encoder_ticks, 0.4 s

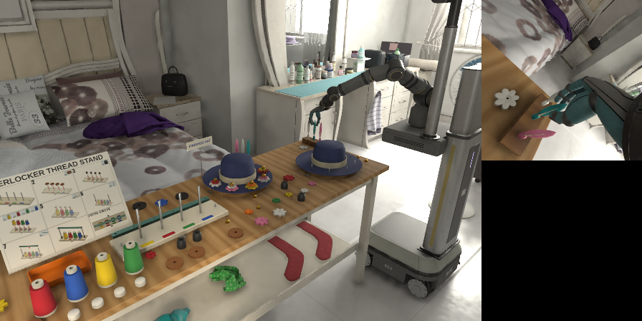R joints -71 50 -36 81 -4 31 57, 494 358 133, 0 -1 -100, 100 -4 0, 18, tips 13 24 104, 20 54 105, 6 55 105. Torso joints 548. Base. Camera -788 1922 784, 72 -57 -40, -63 -78 -2
1237,2618,1634,2972,2004,2406,2693,18,13,24,104,20,54,105,6,55,105,548,0,0,2048

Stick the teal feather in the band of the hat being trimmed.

1237,2619,1634,2972,2005,2405,2693,8,13,28,104,20,49,105,6,50,105,548,0,0,2048
